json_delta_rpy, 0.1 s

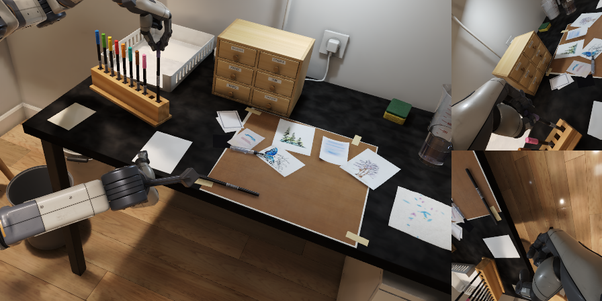R 426 188 125, -50 86 -12, 19 -2 -98, 11, tips 18 28 107, 18 65 108, 7 43 74, -10 40 66, -21 39 59. L 284 489 233, 3 9 -100, -62 -78 -9, 0, tips 16 -39 124, 23 -55 125, 6 -53 126, -10 -43 56, -22 -42 51. Camera 757 -354 712, -22 73 -64, 92 37 11

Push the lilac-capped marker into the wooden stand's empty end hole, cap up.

{"left": {"position": {"x": -0.2, "y": 0.0, "z": -5.0}, "grip": 0.01}}
